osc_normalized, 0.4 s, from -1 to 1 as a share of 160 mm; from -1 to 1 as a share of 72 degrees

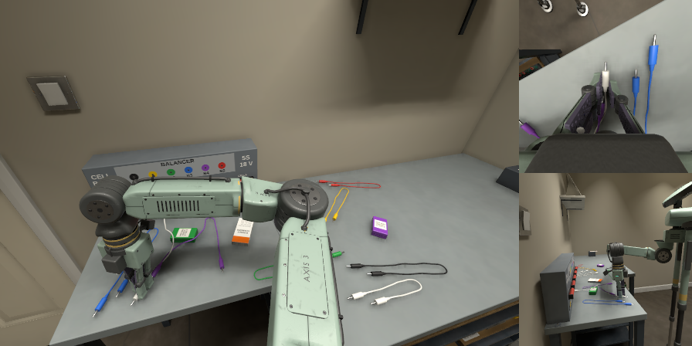R 452 376 20, -8 -1 -100, -9 100 0, 10. Base. Camera 242 24 518, 82 23 -53, 27 -96 0

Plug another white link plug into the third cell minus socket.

[0.037, 0.005, 0.315, -0.001, 0.005, -0.088, 0.99, 0.000, 0.000, 0.000]
